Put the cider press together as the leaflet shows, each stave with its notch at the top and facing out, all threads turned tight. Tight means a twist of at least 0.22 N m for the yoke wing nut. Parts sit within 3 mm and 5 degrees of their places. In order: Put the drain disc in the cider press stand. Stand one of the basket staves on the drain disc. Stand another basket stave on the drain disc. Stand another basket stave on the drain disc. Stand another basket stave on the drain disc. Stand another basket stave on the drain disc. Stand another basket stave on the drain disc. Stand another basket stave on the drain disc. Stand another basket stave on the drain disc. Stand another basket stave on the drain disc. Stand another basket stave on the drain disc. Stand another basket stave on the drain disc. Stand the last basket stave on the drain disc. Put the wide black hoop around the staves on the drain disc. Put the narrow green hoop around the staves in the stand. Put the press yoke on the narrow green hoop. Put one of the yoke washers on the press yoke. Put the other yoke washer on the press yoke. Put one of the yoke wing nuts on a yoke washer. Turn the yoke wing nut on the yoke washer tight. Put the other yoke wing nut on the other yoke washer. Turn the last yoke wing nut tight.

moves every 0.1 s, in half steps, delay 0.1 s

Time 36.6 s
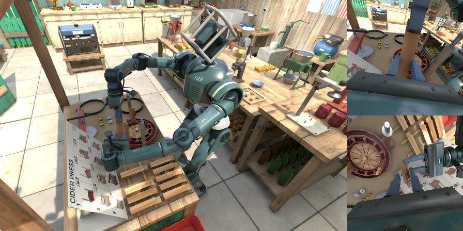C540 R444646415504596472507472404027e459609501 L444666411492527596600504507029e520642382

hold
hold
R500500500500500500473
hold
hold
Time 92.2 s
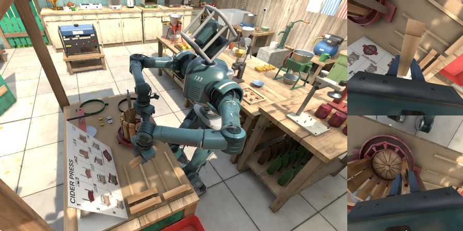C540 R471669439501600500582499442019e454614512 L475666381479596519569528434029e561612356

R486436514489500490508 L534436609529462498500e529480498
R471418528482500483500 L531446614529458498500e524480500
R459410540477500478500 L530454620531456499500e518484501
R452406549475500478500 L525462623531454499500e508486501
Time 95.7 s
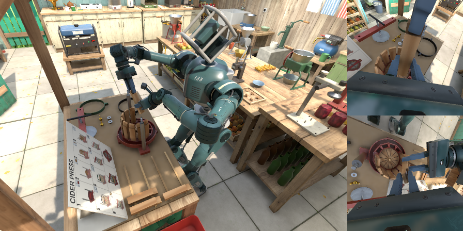C540 R455632457531589466574455450009e451612544 L461650453433559545558504581029e539610365

hold
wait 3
L500500500500498500510
L500500500500498500509
hold
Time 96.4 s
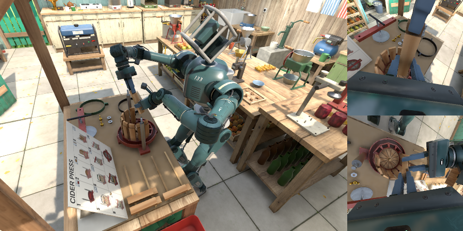C540 R455632457531589466574455450009e451612544 L461650453432559545557504582038e539610365

hold
R500502500500500502500 L505496497
R500504500501498504500 L511490492500500498500
R506522503506492511500e501492496 L528488478504498490512
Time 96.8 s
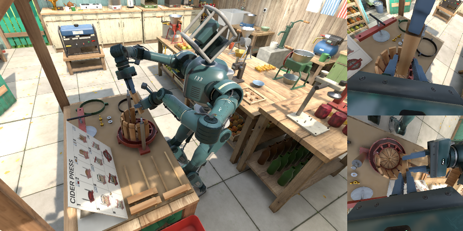C540 R455632457530589466575456450009e451612544 L462649452433559545557503582038e540610364

R514548504515484521500 L549492461507492479500
R528572500520474529500 L566508442511486467500
R544586493521468534500 L574534429513480455500
R553586484519466533500 L576558417514476450500e581514476
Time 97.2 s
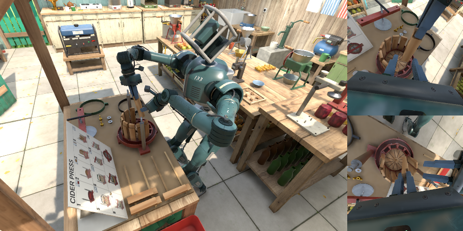C540 R461646457516597482589478460009e451612539 L475651440443570543548485587044e554609359

R556574476514466527500 L571568410510474451500
R553556472509468520500 L563568407505474454500
R547542469506470513500 L558570404501474458500
R537530471503474509500 L552568399498472461500
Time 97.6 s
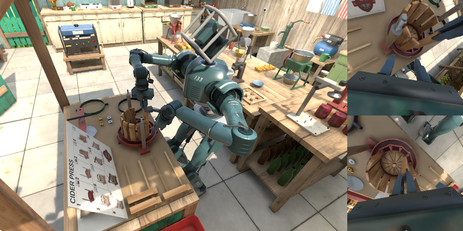C540 R473661450501600493599497484009e451614527 L490667418463585537518468593050e571615355

R523518479499482506500 L551562395495474465500
R512510488499490504500 L549558392493474467500
L546554388491474468500
L542552385486474472500e536506502
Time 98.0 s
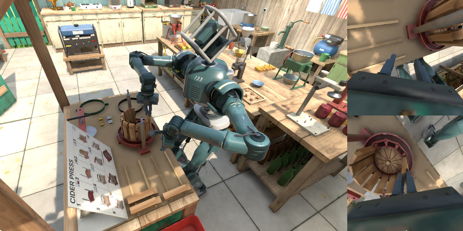C540 R475663448499600493600500491009e452614522 L500680394478594527492471595050e582619355

L540548385484474473500e526502502
L536544386483474477500
L534542388483476479500
L530540397481480481500
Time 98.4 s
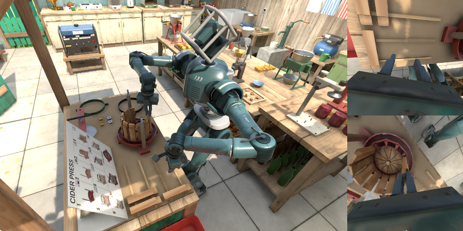C540 R475663448499600493600500491009e452614522 L508689370491599513471485595050e587621355

L525538407480480485500
L518534426482484487500
L512530447485488490500
L507522469491492494500
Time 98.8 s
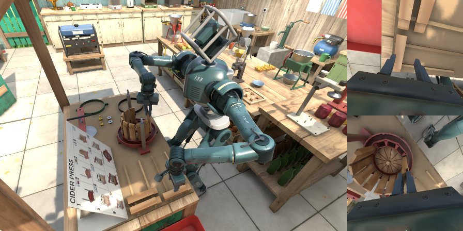C540 R475663448499600493600500491009e452614522 L512696356499600501460499592050e585622355

L502510486494496499500
hold
L500500502
hold
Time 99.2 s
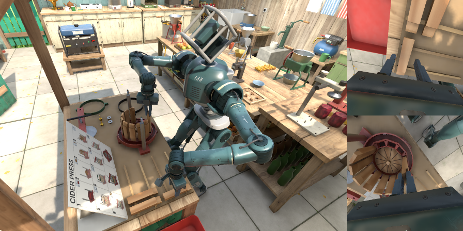C540 R475663448499600493600500491009e452614522 L512697355499600499459500591050e585622355

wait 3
R500502500 L500508500
R500506500500500498500 L502518500
R498510500 L502532500
R498512500 L502540500e486502500
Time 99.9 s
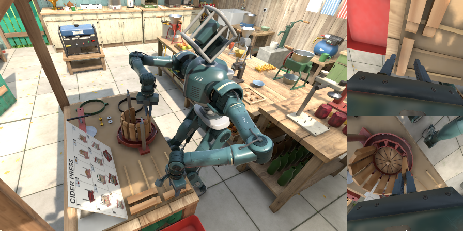C540 R475663448500600493600499491009e451615522 L512700355499600499459500591050e585623355

R500514500 L502538502
R500512500 L500530500500500500470
R500508500 L500520500
R500506500
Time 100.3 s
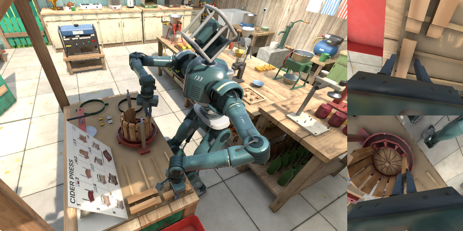C540 R475666448500600493600499491009e451616522 L513708355500600499459500591040e582623354

hold
hold
hold
R500504500 L500490500
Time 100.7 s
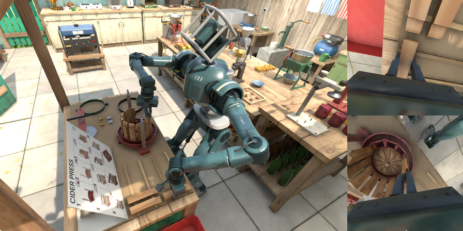C540 R475667448500600493600499491009e451616522 L513708355499600499459500591029e582623354

R500508500 L500478502500498500500
R500516500 L496456510504492499500
R500518500500500500510 L490436523511482496500
R500514500 L481420546520468491500
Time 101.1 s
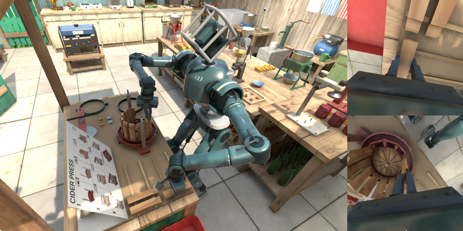C540 R475670448500600493600499491010e451618522 L512699357500600503453498588029e584622355

R500508500 L471412568526458488500
R500504500 L463408581528458486500e462468500
Re500496502 L460408585529460484500
R500492500 L458408585529464484500
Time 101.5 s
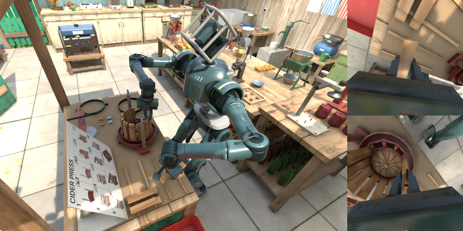C540 R475671448500600493600499491019e451618522 L504680373506597524428488569029e576616355

R500484498500502500500 L458408587531468485500
R503470494494512501500 L458410585531472483500
R508454487486524502508 L458410585531474483500
R516446474473546502500 L461410583531478483500
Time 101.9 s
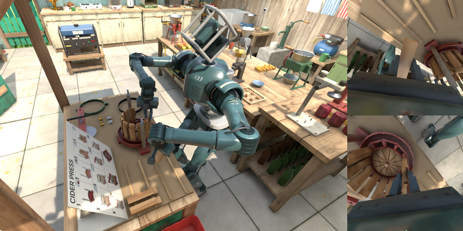C540 R475666447499600490599499485019e451615523 L496662390510589544415485550029e565610356

R524444461464564500500 L462412577531482485500
R531436454456574495500 L465418569528484486500
R536426453453580489500 L468428562528486486500
R537414459452580482500e509462493 L476444549524490490500
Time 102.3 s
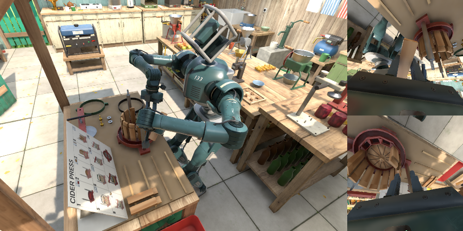C540 R482651438488592462576484437027e452610523 L488642407512575565407486534029e555607359

R536406463453580476500e514454488 L483460534519494493500e480492509
R533398469456576471500e517452484 L491476519513496496500
R530400474459570467500 L497490508
R523408479463564466500
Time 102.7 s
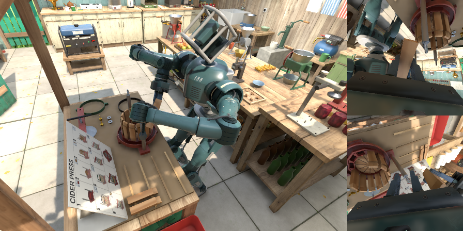C540 R489629431478579443527449419027e455600520 L485636412513568573405487529029e552606360

R519422485468556469500
R512442488478544474500
R507460491485528481500
R503482496491514491500
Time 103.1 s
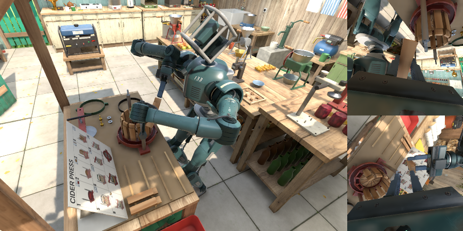C540 R492617429473573437492434426027e458594517 L485636412513567573405486529029e552606360

hold
hold
hold
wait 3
R499502494502500498500
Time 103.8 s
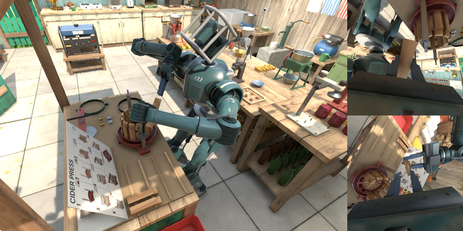C540 R493616428473572437488432428027e458594517 L485636412513568573405486529029e552606360

R498504489507502497500
R493508481511502498500
R490512474511502498500
R490518474509500497500
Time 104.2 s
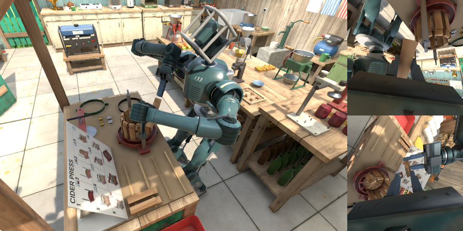C540 R491617425473576441486436424027e460593513 L485636412513568573405486529029e552606360

R491522478
R494518487502500500500
R497510493
hold
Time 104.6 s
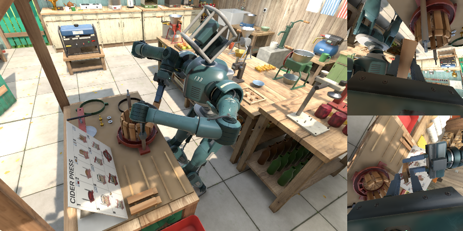C540 R490621421474578443485439422027e460595510 L485636412513568573405486529029e552606360

hold
R500500500500500500473
hold
hold
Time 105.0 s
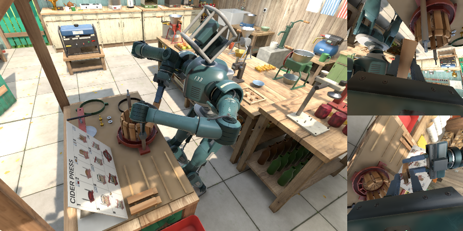C540 R490621421474578443485439422015e460595510 L485636412513568573405486529029e552606360

hold
hold
hold
hold
hold
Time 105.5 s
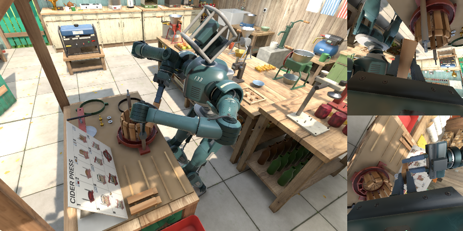C540 R490621421474578443485439422009e460595510 L485636412512568572405486529029e553606360

L500500498500500498510
L500500498500500498509
hold
hold
R500500500500502500500 L499496496
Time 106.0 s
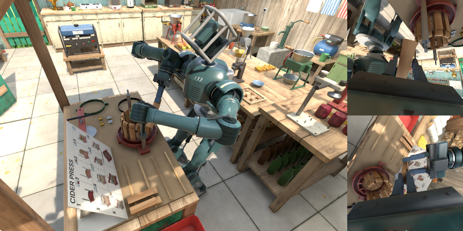C540 R490621421474578444485439422009e460595510 L485636412513568573405487529038e552606360

R502502502500504498500 L498490488500502502500
R506510515502516488500 L497488469497506508500
R514522537504534472500 L497496445494514515497
R523534560506556460500 L494520420488524522500
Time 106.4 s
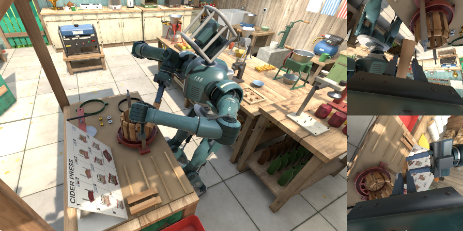C540 R491624425475582448469442424009e460596510 L485635405512570570408482534038e552606360

R530544580507572453500 L497554406483532530500
R530550592510582451500 L497580402479534531500
R525550597512590451500e487506532 L497590402477534529500
R511550599511594455500 L495594404476532527500
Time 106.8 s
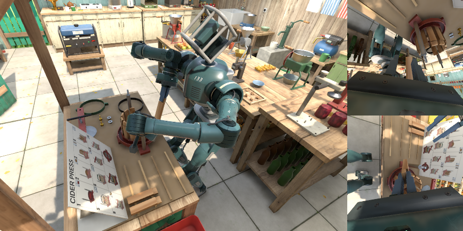C540 R497632441480591464422463449009e457597515 L484647388512580559421471555035e553610359

R495550598510596461500 L493596404474528522500
R473548593509598467500 L489596405473526520500
R451544579509600471500 L487594405471526518500e489514502
R429542564508604475500 L486592407467522515500e488514502
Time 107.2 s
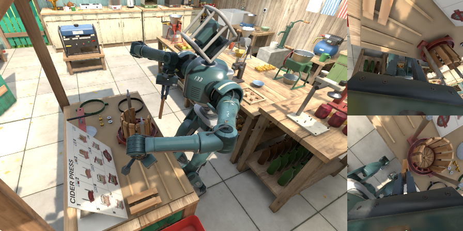C540 R494643461487597482402489514009e453602530 L482667367508591540440472575035e551615359

R414538547509604479500 L484586410468520513500
R406536532507602483500 L485582417468516513500
R404536517506598487500 L484580425468514511500
R412536508506592491500 L485568439470510509500
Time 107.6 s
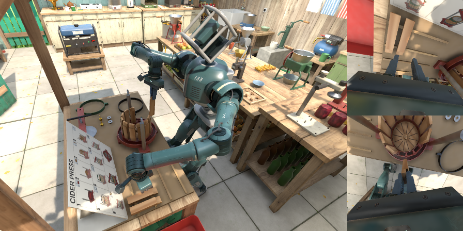C540 R475651470494600494439501579009e452608543 L479686348504598517453487587035e548620359

R425538500505582495500e498510512 L489558456474508508500
R442538497503570496500 L492540470481506505500
R458538495500558498500 L494522487489502502500
R476532498500542500500 L497508495496500501500
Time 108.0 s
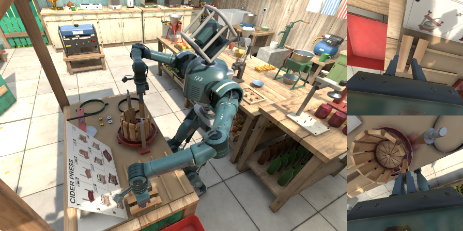C540 R460660470498600500497500600009e451611544 L477697339500600500459500591035e547623360

R488520498500526500500 L500502500498500502500
R496508499500512500500
R500502500500504500500
hold
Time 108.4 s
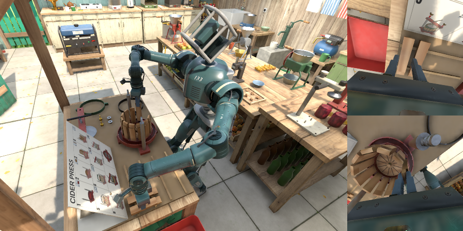C540 R458663470498600500509500600009e451612544 L477697339499600499459500591035e548623359

hold
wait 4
R500502498 L500508500
R500506498 L500518500
R502510498 L502532500
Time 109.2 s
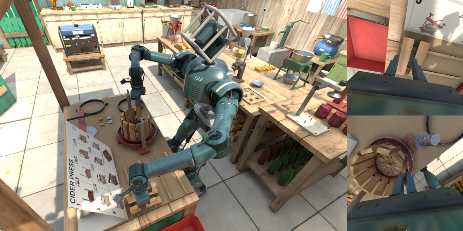C540 R458663469498600500509500600009e451612544 L477699339499600499459500591035e547624359

R502512498502500502500 L502540500
R500514500 L500538500
R500514500 L500532500
R500510500 L500518502
